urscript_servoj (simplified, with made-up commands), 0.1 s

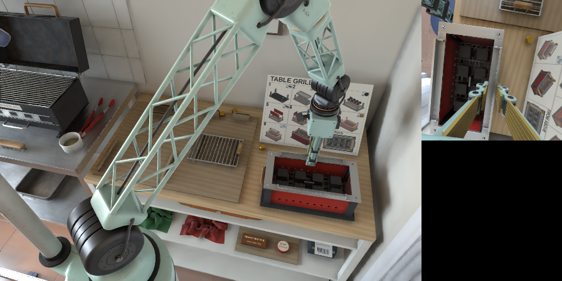R joints 31 42 106 -3 33 -130, 670 -390 124, -3 -1 -100, 98 20 -3, 22. Torso joints 153. Base. Camera -176 -402 1054, 61 32 -72, 41 -91 -5
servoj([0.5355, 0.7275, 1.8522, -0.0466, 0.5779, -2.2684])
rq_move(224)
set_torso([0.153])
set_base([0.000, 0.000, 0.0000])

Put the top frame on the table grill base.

servoj([0.5331, 0.7360, 1.8488, -0.0585, 0.5808, -2.2561])
rq_move(255)
set_base([0.000, 0.000, 0.0003])
